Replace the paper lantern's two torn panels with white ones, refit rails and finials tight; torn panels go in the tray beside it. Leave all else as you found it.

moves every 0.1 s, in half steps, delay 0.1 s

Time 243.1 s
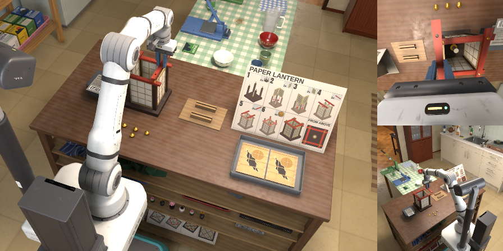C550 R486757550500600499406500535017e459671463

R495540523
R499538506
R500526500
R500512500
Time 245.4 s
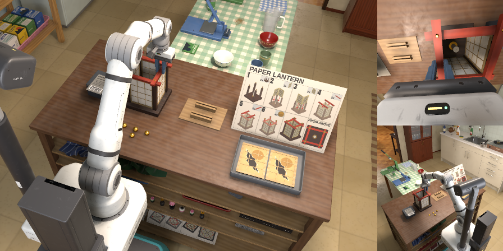C550 R485772555500600500406500535017e461678471

hold
hold
R500502500500500500523
hold
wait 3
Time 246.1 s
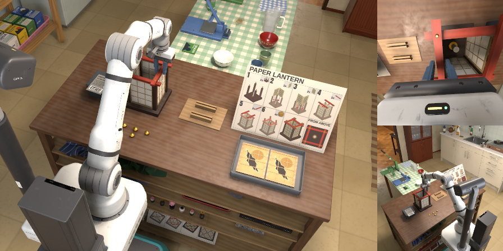C550 R485772555500600500406500535031e461678472

hold
R500490500
R500474500
R498458492
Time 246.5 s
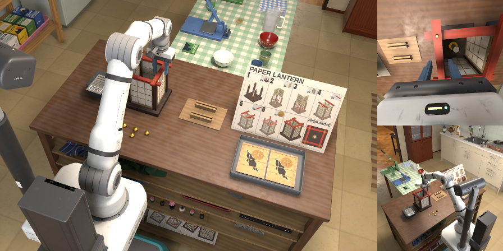C550 R485772555500600500406500535040e460678471

R495448478
R487452452
R479464421500498500500
R471486395
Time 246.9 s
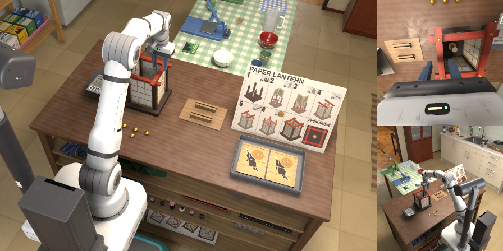C550 R484762551500600500406500535040e459673465

R469508384
R469534384
R471556392497498501500
R474576406
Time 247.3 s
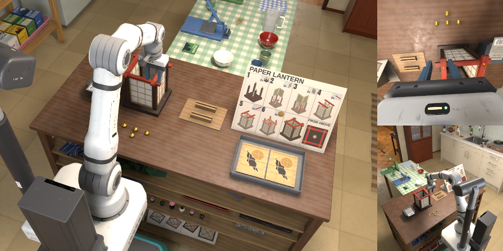C550 R479763529500600500406500534040e454663448

R479592421
R483604437
R487612452
R491614469
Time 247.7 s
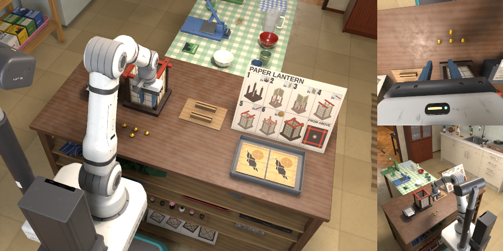C550 R474781512500600500406500533040e453661444

R496608481
R496590491
R498570496
R498548499
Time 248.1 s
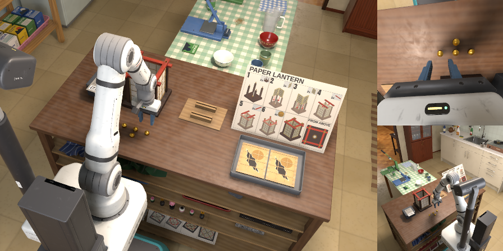C550 R473803507500600499406500533040e457667456

R500528500
R500512500
hold
hold
